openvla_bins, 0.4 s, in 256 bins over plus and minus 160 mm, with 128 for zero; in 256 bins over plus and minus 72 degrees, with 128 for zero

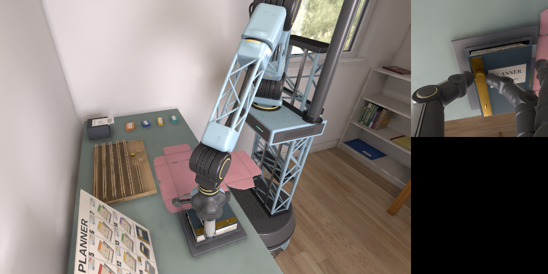R 3 286 723, -4 80 59, -15 -59 79, 19, tips 0 -21 176, 30 98 176, 0 21 178, -30 95 176. Base. Camera 717, 3 -84 -55

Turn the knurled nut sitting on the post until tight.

128 128 128 130 60 84 37 128 127 128 128 134 124 128 129 128 128 135 124 128 128 128
